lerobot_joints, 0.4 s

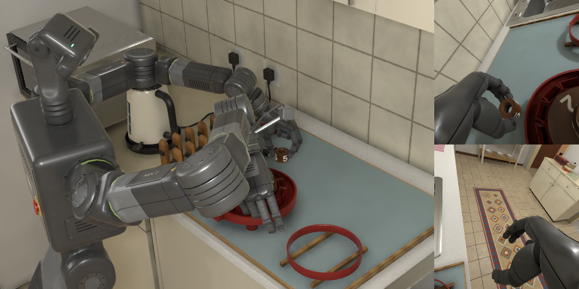R joints 142 53 -127 128 -80 115 -2, 329 -343 276, 26 -11 -96, -39 -92 0, 59, tips 15 10 125, 23 84 125, 6 83 126, -10 40 66, -22 39 59. L joints 81 34 -85 87 69 -55 31, 567 78 114, -4 -8 -100, -88 48 -1, 30, tips 15 -24 124, 24 -68 125, 6 -69 125, -10 -40 59, -21 -40 54. Torso joints 378. Base. Camera -188 -1380 1186, 31 79 -53, 91 -40 -7
{"right_j1.pos": 142.1, "right_j2.pos": 53.0, "right_j3.pos": -127.1, "right_j4.pos": 127.8, "right_j5.pos": -80.1, "right_j6.pos": 115.3, "right_j7.pos": -1.5, "right_grip.pos": 61, "right_thumb_x.pos": 14.7, "right_thumb_y.pos": 9.9, "right_thumb_z.pos": 124.6, "right_index_x.pos": 23.3, "right_index_y.pos": 83.7, "right_index_z.pos": 125.5, "right_middle_x.pos": 6.0, "right_middle_y.pos": 83.1, "right_middle_z.pos": 125.8, "right_ring_x.pos": -10.0, "right_ring_y.pos": 40.2, "right_ring_z.pos": 65.6, "right_little_x.pos": -21.6, "right_little_y.pos": 38.9, "right_little_z.pos": 59.2, "left_j1.pos": 81.4, "left_j2.pos": 33.6, "left_j3.pos": -84.6, "left_j4.pos": 87.3, "left_j5.pos": 69.4, "left_j6.pos": -54.6, "left_j7.pos": 30.7, "left_grip.pos": 31, "left_thumb_x.pos": 15.4, "left_thumb_y.pos": -23.6, "left_thumb_z.pos": 124.2, "left_index_x.pos": 23.8, "left_index_y.pos": -68.2, "left_index_z.pos": 125.4, "left_middle_x.pos": 6.4, "left_middle_y.pos": -69.5, "left_middle_z.pos": 125.0, "left_ring_x.pos": -9.8, "left_ring_y.pos": -40.2, "left_ring_z.pos": 58.8, "left_little_x.pos": -21.4, "left_little_y.pos": -40.0, "left_little_z.pos": 53.5, "t1.pos": 378.1, "forward.pos": 0.0, "left.pos": 0.0, "turn_left.pos": 0.0}

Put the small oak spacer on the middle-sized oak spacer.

{"right_j1.pos": 141.5, "right_j2.pos": 53.0, "right_j3.pos": -127.3, "right_j4.pos": 128.0, "right_j5.pos": -80.5, "right_j6.pos": 114.8, "right_j7.pos": -1.2, "right_grip.pos": 61, "right_thumb_x.pos": 14.7, "right_thumb_y.pos": 10.2, "right_thumb_z.pos": 124.6, "right_index_x.pos": 23.3, "right_index_y.pos": 83.6, "right_index_z.pos": 125.5, "right_middle_x.pos": 6.0, "right_middle_y.pos": 82.8, "right_middle_z.pos": 125.8, "right_ring_x.pos": -10.1, "right_ring_y.pos": 40.2, "right_ring_z.pos": 65.6, "right_little_x.pos": -21.1, "right_little_y.pos": 39.0, "right_little_z.pos": 58.9, "left_j1.pos": 88.7, "left_j2.pos": 34.9, "left_j3.pos": -81.2, "left_j4.pos": 98.1, "left_j5.pos": 71.8, "left_j6.pos": -65.0, "left_j7.pos": 39.2, "left_grip.pos": 16, "left_thumb_x.pos": 16.7, "left_thumb_y.pos": -39.8, "left_thumb_z.pos": 119.8, "left_index_x.pos": 22.7, "left_index_y.pos": -60.4, "left_index_z.pos": 123.4, "left_middle_x.pos": 6.1, "left_middle_y.pos": -60.7, "left_middle_z.pos": 122.1, "left_ring_x.pos": -9.8, "left_ring_y.pos": -40.9, "left_ring_z.pos": 57.1, "left_little_x.pos": -21.6, "left_little_y.pos": -41.5, "left_little_z.pos": 50.8, "t1.pos": 382.4, "forward.pos": -0.1, "left.pos": -0.1, "turn_left.pos": 0.0}
